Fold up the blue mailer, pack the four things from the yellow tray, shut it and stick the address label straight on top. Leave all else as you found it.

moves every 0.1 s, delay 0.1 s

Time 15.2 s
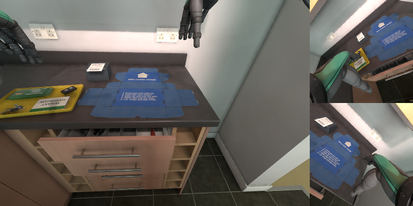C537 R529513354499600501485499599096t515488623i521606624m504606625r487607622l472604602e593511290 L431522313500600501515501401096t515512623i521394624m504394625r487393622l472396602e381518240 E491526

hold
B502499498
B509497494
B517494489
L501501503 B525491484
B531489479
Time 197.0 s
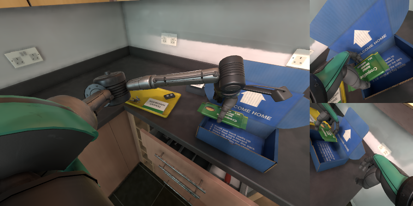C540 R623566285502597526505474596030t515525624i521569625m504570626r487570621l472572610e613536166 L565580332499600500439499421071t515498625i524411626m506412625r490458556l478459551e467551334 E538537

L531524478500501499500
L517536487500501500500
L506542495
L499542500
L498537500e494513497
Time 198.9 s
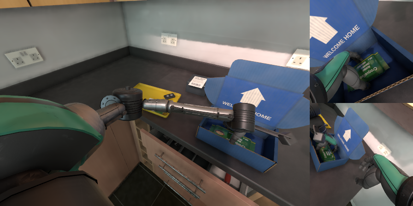C540 R623566285501597526505474596030t515525624i521569625m504570626r487570621l472572610e613536166 L576606324500600500438500422077t515501624i524409626m506410625r490458556l478459551e478562328 E538537

Lt500501500m500491500r500502507l501502506
Li500499500m500493501
Li500502500m500495501r500500504l500500503
Lr500500502l500500502
Li500501500r500500502l500500502
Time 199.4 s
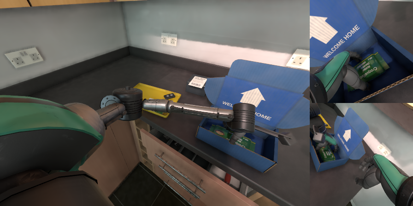C540 R623566285501597526505474596030t515525624i521569625m504570626r487570621l472572610e613536166 L576606324500600500438500422087t515504624i524402625m506401625r490459564l478460558e478562328 E538537

hold
L500497501m500498501r500500501
L500488501
L501476501m500501500
L500466500m500503499
L500459500m500503499
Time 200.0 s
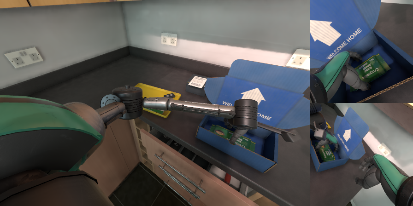C540 R623566285501597526505474596030t515525624i521569625m504570626r487570621l472572610e613536166 L576602324500600500438500421088t515504624i524403625m506399626r490459566l478461559e479560328 E538537

L500454500m500502500e506480506
L500458500e507480505
L500469500
L500482500
L500492500
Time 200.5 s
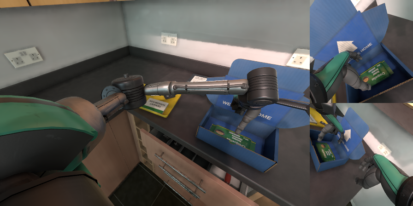C540 R623566285501597526505474596030t515525624i521569625m504570626r487570621l472572610e613536166 L576582324500600500438500422086t515504624i524403625m506402625r490459566l478461559e481552330 E538537

hold
hold
L491500506t500503500i500497500m500497500
L481499512500501500500t501507499i500496501m500492500
L466498522500503500500
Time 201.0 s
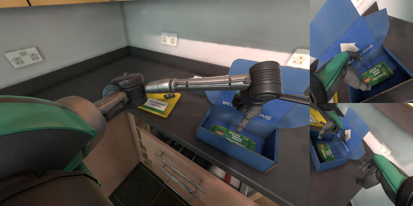C540 R623566285501597526505474596030t515525624i521569625m504570626r487570621l472572610e613536166 L575580325500600500438500422088t515505624i524401625m506402625r490459566l478461559e480551331 E538537

L455497528500504500500i500496499
L449497532500504500500i500497499e440494507
L449497533500503500500
L450498533500502500500
L451500533
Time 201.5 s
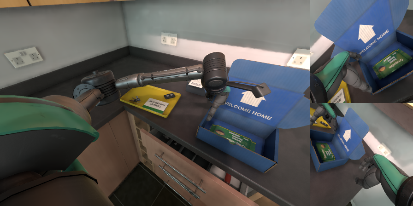C540 R623566285501597526505474596030t515525624i521569625m504570626r487570621l472572610e613536166 L554579338500600500434500425096t515511623i524395625m506395625r490459566l478461559e455550334 E538537

L452506535499499500500
L453510537499496500500
L455514538500493501500
L457516539500492501500
L458518539500491500500
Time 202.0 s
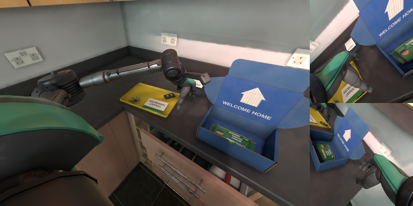C540 R623566285501597526505474596030t515525624i521569625m504570626r487570621l472572610e613536166 L530582356500600500437500423096t515511623i524395624m506395625r490459566l478461559e430546329 E538537

L457518539500491500500
L457517538500491500500
L458516537500491500500
L466513530501493500500
L477510521501495500500
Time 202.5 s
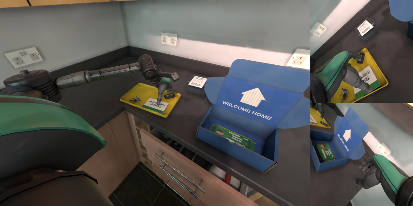C540 R623566285501597526505474596030t515525624i521569625m504570626r487570621l472572610e613536166 L508591376500600500449500414096t515511623i524395624m506395625r490459566l478461559e417542322 E538537

L488505511
hold
hold
hold
hold
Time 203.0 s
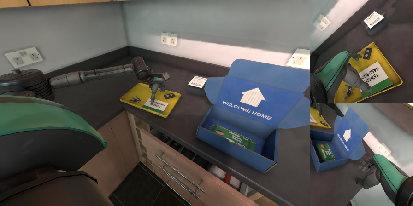C540 R623566285501597526505474596030t515525624i521569625m504570626r487570621l472572610e613536166 L502593382500600500453500412096t515511623i524395624m506395625r490459566l478461559e415541321 E538537

L500504499502500499500
L499510498504500498500
L497516497506500497500
L497518496507500497500
L498518496
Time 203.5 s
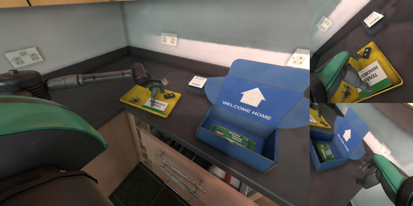C540 R623566285501597526505474596030t515525624i521569625m504570626r487570621l472572610e613536166 L501598381503600507453507412096t515511623i524395624m506395625r490459566l478461559e413541319 E538537

L500515498502500499500
L503510505500500499500
L506504511
L507503514t500498501e510505507
L507501515t500495502
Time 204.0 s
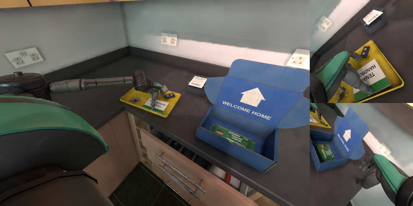C540 R623566285501597526505474596030t515525624i521569625m504570626r487570621l472572610e613536166 L503603384505600509453510412096t515516622i524395624m506395625r490459566l478461559e413542320 E538537

L504497509t500493503
L500495501t500493503
L497496495498500502500t501493502
L496499493495500503500t501497501
L497501493494500503500t500502499
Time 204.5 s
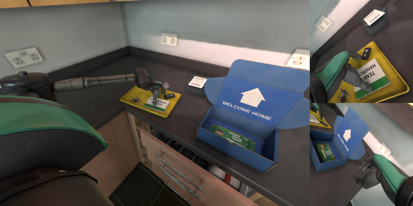C540 R623566285501597526505474596030t515525624i521569625m504570626r487570621l472572610e613536166 L503602385503600507453507412096t515508624i524395624m506395625r490459566l478461559e415543321 E538537

L497502495494500503500
L498501497
hold
Lt500501500
L500500499
hold
L499500499
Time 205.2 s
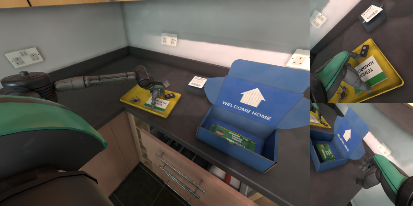C540 R623566285501597526505474596030t515525624i521569625m504570626r487570621l472572610e613536166 L502602383500600500453500412096t515511623i524395624m506395625r490459566l478461559e416543321 E538537

L498499498500499500500
L497501498
L498505498
L499508499
L500508500
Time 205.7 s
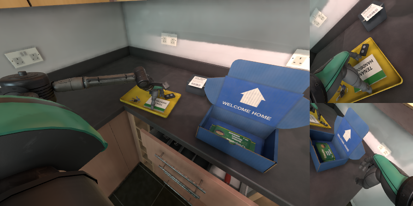C540 R623566285501597526505474596030t515525624i521569625m504570626r487570621l472572610e613536166 L501604382500600500454500411096t515511623i524395624m506395625r490459566l478461559e415543321 E538537

L501505500
hold
L500500500
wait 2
Lt500491501i500508501m500505500
L499499499
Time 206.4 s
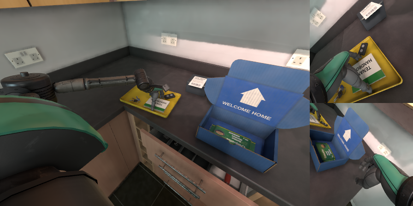C540 R623566285501597526505474596030t515525624i521569625m504570626r487570621l472572610e613536166 L501605382500600500454500411096t515511623i524396625m506395625r490459566l478461559e416543321 E538537

Li500506500m500505500
Lt499500500i500499500m500505500
Lm500505500
Lm500505500
Lt501495501i500503500m500501500
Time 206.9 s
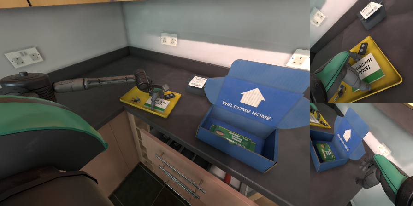C540 R623566285501597526505474596030t515525624i521569625m504570626r487570621l472572610e613536166 L501605382500600500454500411089t514506624i524401625m506403625r490459566l478461559e415543321 E538537

L500499499t501488502i499505501m500502500r500500499l501500499
L500494499t501483502i499507501m500505500r500500497l501500497
L500487500t500484501i499507501m500507500
L500477500i500508501m500508500r500500497l500500497
L500471500r500500497
L500473500l500500498
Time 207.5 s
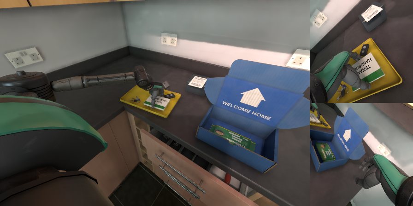C540 R623566285501597526505474596030t515525624i521569625m504570626r487570621l472572610e613536166 L501601381500600500454500411085t515502625i524402625m506402625r490460562l479460556e415542321 E538537

L500480501r500500497l501499498
L500490500
Lr500499497l500499498
hold
hold
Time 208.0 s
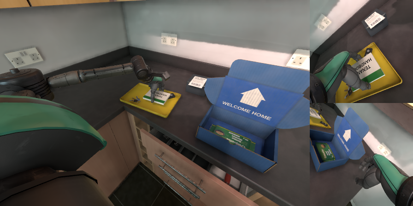C540 R623566285501597526505474596030t515525624i521569625m504570626r487570621l472572610e613536166 L501592381500600500454500411085t515502624i524403625m506402625r491459558l479459553e414540321 E538537

L506495494500501500500r499499499l500499499
L514490488
L526482479500503500500
L534478472500504500500r500499499l500500499
L540478466500505500500e523506514
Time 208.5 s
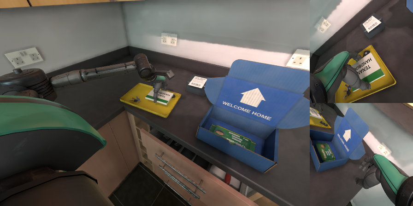C540 R623566285502597526505474596030t515525624i521569625m504570626r487570621l472572610e613536166 L506589377500600500452500412085t515502624i524403625m506402625r490458557l478458552e416541322 E538537

L542482465500504500500e526507515
L543487464500504500500e531509516
L544491463500504500500e534512515
L544494463500505500500e538511514
L545494464500505500500e542510513
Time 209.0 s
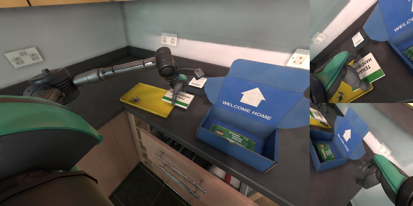C540 R623566285501597526505474596030t515525624i521569625m504570626r487570621l472572610e613536166 L527581359500600500446500416085t515502624i524403625m506402625r490457556l478458551e430545329 E538537

L545496465e545510511
L546498466500503500500e548509509
L546500467
L547501467500502500500
L547500467500502499500
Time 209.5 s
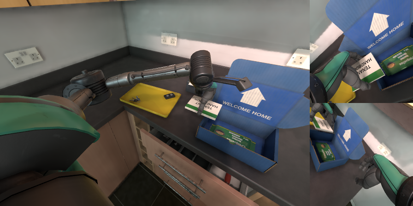C540 R623566285501597526505474596030t515525624i521569625m504570626r487570621l472572610e613536166 L550579342499600500441500419085t515502624i524403625m506402625r490457556l478458551e453550334 E538537

L547501468500502499500
L544507469500502500500e547502492
L539515472
L525528482
L510539492
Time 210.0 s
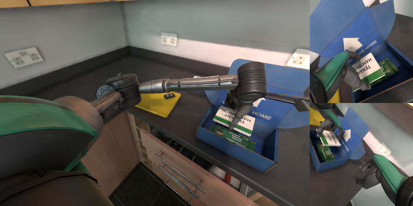C540 R623566285502597526505474596030t515525624i521569625m504570626r487570621l472572610e613536166 L573582326499600500438500421085t515502624i524403625m506402625r490457556l478458551e478552331 E538537

L501541499
L499536500
L499525500500501499500
L499516500
L500509500
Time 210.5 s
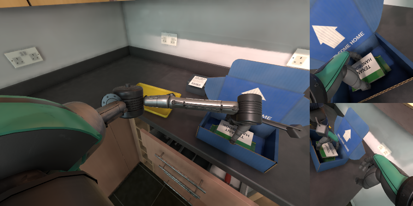C540 R623566285501597526505474596030t515525624i521569625m504570626r487570621l472572610e613536166 L576600324500600500438500421085t515502624i524403625m506402625r490457556l478458551e479560328 E538537

L499507500e500499500
hold
hold
hold
hold
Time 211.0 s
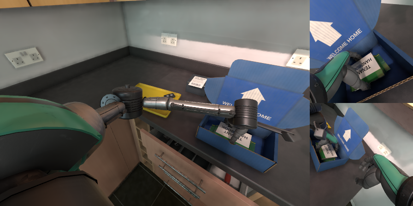C540 R623566285501597526505474596030t515525624i521569625m504570626r487570621l472572610e613536166 L576603324500600500438500422085t515502624i524403625m506402625r490457556l478458551e478561328 E538537

Lt501489501i500506501m500506500
Lt500496500i500502500m500502500
Lt500501500i500499500m500499500
Lt500501500i500499500m500499500
L500501500t500502500i500498500m500498500
Lt500502500i500498500m500498500
Lt500505500i500497500m500495500r500501501l500501501
Lm500497500r500503503
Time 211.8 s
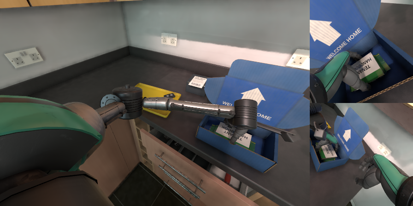C540 R623566285501597526505474596030t515525624i521569625m504570626r487570621l472572610e613536166 L576604324500600500438500422091t514506624i524400625m507400625r490457556l478458551e478561328 E538537

Lr500502506l501502505
Ll501501504
Lr500500503
Lr500500502l500500502
Lr500500502
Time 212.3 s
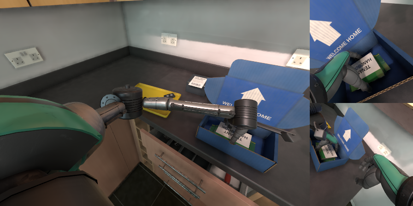C540 R623566285501597526505474596030t515525624i521569625m504570626r487570621l472572610e613536166 L576603324500600500438500422096t514510624i524397625m507397625r490460563l478460556e478561328 E538537

Li499499500r500500502l500500502
L500498500r500500502
L500491500r500500502l500500502
L500480500
L500464500
L500451500l501500501
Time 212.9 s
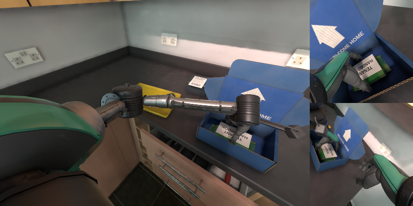C540 R623566285501597526505474596030t515525624i521569625m504570626r487570621l472572610e613536166 L576598324500600500438500422096t514510624i523396625m507397625r490460566l478460559e479560328 E538537

L500451500
L500462500e507482504
L500479500
hold
L500499500
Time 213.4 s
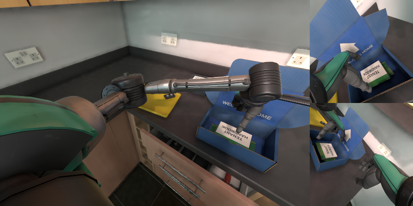C540 R623566285501597526505474596030t515525624i521569625m504570626r487570621l472572610e613536166 L576580324500600500438500422096t514510624i523396625m507397625r490460566l479460560e481551330 E538537

hold
hold
L491500505t501493500i500505500m500506500
L481499512500501500500t501487500i500511500m500512500
L467498521500502500500t500487500i500511500m500513500
L457497528500503500500t500488500i501511500m500512500
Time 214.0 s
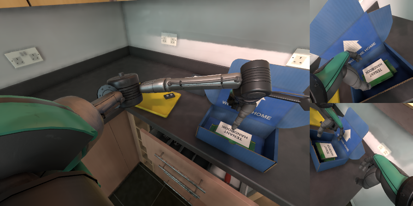C540 R623566285501597526505474596030t515525624i521569625m504570626r487570621l472572610e613536166 L571580327500600500437500422079t515500624i523406625m507406625r490460566l479460560e477552331 E538537

L450497532500504500500t500487500i500512500m500512500
L449497532t500488500i500511500m500512500e441492503
L451498533499502501500t500499500i500502500m500502500
L454499534499500501500t500496500i500502500m500502500r500500499l500500499
L462503536500493500500t499500500i500502500m500502500r500500501l500501500
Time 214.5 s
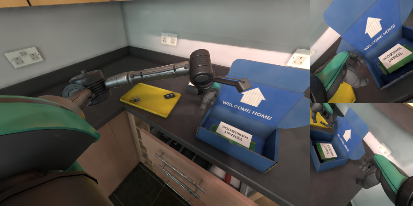C540 R623566285501597526505474596030t515525624i521569625m504570626r487570621l472572610e613536166 L547579343500600500433500425053t515487624i524418626m507420625r490460566l479460560e450549334 E538537

L471506537500486500500t500496500i500505500m500505500
L480509536500481501500t500501500i500501500m499500500
L486509535500480501500t501494500i500502500m500502500r500500499l500500499
L488510533501479500500t500499500i500502500l500499500
L488509532501479500500t500497500i500503500
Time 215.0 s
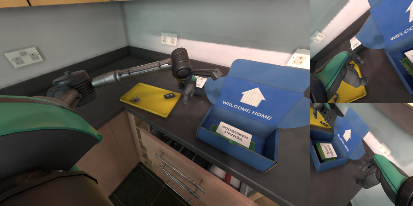C540 R623566285501597526505474596030t515525624i521569625m504570626r487570621l472572610e613536166 L535582361500600500456499410044t515482624i523422626m506423625r490460566l479461559e440549332 E538537

L487509532501479500500t500492499i500506499m500505499r500499498l500499498e507500502
L487509533500480501500t500501500i500501500m500500501r500500501l501500500e508499502
L488509533500480500500t500502500m500499500r500500501l500501501
L488509532501480500500
L487510532501480500500t500502500m500499500
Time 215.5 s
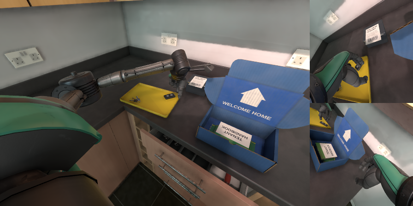C540 R623566285502597526505474596030t515525624i521569625m504570626r487570621l472572610e613536166 L528587378500600499490499400041t515481624i524425626m506425625r490460566l479461559e443549333 E538537

L487510532501480501500
L488509532501479501500
L489508531501480500500
L490506525501484500500
L493505518501489500500
